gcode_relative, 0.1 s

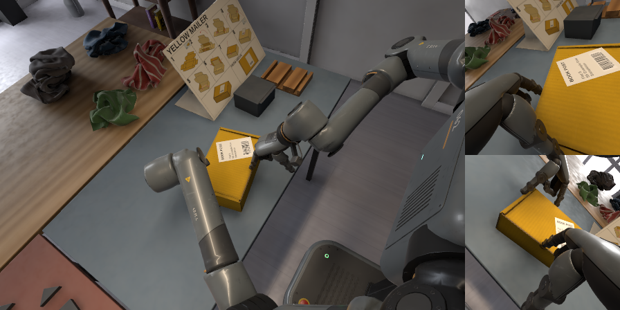R 419 -62 94, -18 -5 -98, 95 23 -18, 69, tips 17 -9 123, 29 109 122, 6 44 75, -13 40 67. L 588 68 72, -29 -13 -95, -78 61 15, 69, tips 17 13 122, 29 -101 125, 6 -43 75, -13 -41 67. Base. Camera 230 311 794, 37 -41 -83, -83 -55 -10

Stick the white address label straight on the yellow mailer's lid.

T1 G91 G1 X-0.9 Y-0.1 Z-3.4 A1.1 B-3.5 C-0.1 S68.7
T1 M100 (index) -1.3 -5.9 2.9
T2 G91 G1 X0.0 Y0.0 Z0.0 A0.0 B0.0 C0.0 S50.7
